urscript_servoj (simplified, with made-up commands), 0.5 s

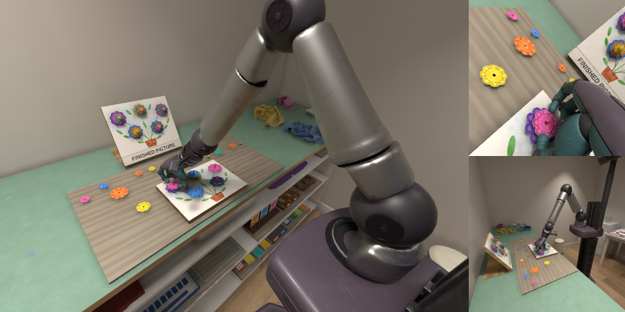R joints -19 45 3 104 -48 -7 36, 548 230 39, 0 0 -100, 84 55 0, 22, tips 17 21 107, 17 71 108, 6 45 63, -10 43 56, -22 42 51. Torso joints 742. Base. Camera -3 366 542, 69 -47 -56, -51 -86 9
servoj([-0.3269, 0.7813, 0.0537, 1.8149, -0.8357, -0.1294, 0.6333])
rq_move(198)
set_thumb([0.017, 0.021, 0.107])
set_index([0.017, 0.071, 0.108])
set_middle([0.006, 0.045, 0.063])
set_ring([-0.010, 0.043, 0.056])
set_little([-0.022, 0.042, 0.051])
set_torso([0.742])
set_base([0.000, 0.000, 0.0000])

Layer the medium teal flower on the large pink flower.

servoj([-0.0852, 0.7686, 0.2168, 1.7751, -0.9151, -0.0250, 0.6297])
rq_move(175)
set_thumb([0.016, 0.015, 0.108])
set_index([0.016, 0.079, 0.108])
set_middle([0.006, 0.043, 0.072])
set_ring([-0.010, 0.042, 0.060])
set_little([-0.022, 0.040, 0.055])
